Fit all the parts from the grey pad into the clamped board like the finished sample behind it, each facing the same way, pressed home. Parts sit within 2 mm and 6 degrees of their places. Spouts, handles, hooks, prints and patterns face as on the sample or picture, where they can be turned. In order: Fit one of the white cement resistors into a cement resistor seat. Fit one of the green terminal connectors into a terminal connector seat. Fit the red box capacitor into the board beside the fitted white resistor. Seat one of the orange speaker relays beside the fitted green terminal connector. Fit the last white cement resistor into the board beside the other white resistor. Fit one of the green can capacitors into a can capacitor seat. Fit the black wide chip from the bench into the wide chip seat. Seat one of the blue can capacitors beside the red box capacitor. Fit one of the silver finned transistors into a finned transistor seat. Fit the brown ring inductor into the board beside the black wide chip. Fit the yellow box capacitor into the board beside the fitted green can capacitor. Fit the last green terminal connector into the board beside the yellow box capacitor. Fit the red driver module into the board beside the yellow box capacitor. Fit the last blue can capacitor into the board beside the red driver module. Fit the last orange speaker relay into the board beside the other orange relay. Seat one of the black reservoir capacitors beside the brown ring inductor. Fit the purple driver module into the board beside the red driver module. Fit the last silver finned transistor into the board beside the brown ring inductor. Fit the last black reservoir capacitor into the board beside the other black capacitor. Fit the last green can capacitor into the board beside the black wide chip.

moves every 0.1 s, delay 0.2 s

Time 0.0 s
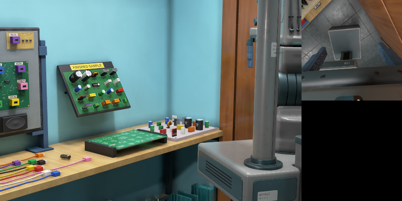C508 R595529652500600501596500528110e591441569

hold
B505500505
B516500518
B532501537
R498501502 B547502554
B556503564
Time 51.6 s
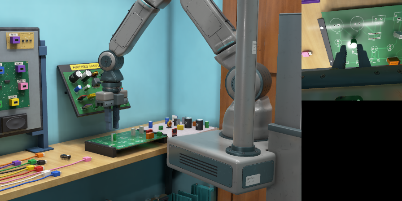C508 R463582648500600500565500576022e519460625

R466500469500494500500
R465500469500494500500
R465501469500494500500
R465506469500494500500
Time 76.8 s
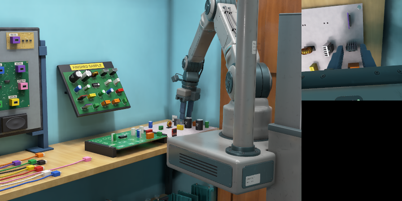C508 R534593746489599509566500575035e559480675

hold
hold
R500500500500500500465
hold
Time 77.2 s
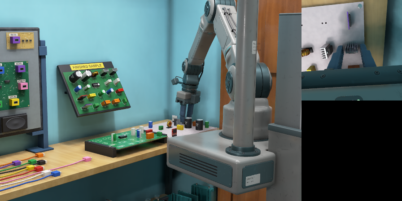C508 R534594746489599509566500575035e559481675

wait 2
R500499500
R500493500
R500485500
R499475499
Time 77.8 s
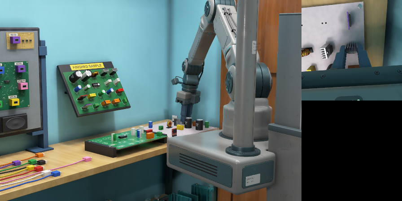C508 R534594746489599509566500575023e559481675

R497471496
R491474489
R483482481
R474490472
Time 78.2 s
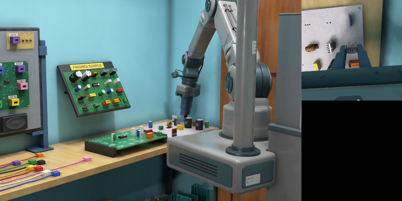C508 R534586746489599509566500575023e559476672

R468496465
R465499461
R465500461
R465500461
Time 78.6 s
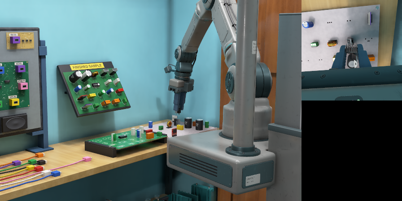C508 R522581733489599509566500575023e552468662

R465500461
R464500461
R464500461
R465500461
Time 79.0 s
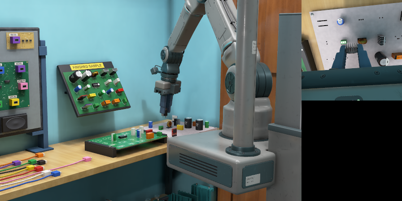C508 R510581719489599509566500575023e547464656

R465500461
R465500461
R466502463
R472507468
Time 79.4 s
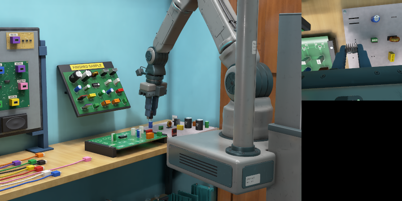C508 R495581703489599509566500575023e539461648

R478513475500500500500
R487514486
R494512493
hold
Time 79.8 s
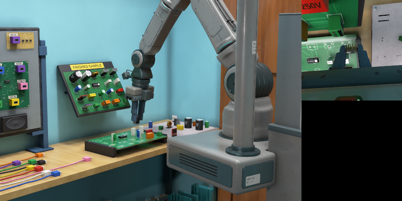C508 R482584689489599509566500575023e530461642

hold
R500500500
hold
hold
